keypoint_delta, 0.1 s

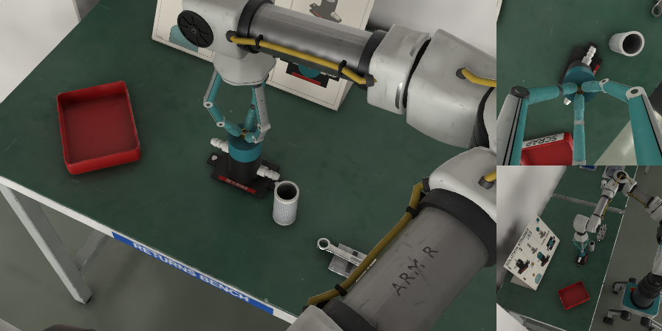R -6 721 557, 0 100 0, -49 0 -87, 8, tips 0 -10 199, 10 5 199, -9 5 199. Base. Camera 845, 0 83 56, 100 0 0

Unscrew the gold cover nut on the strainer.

R499499500484500495516500504t500511496i487492495m515494494 B500500500
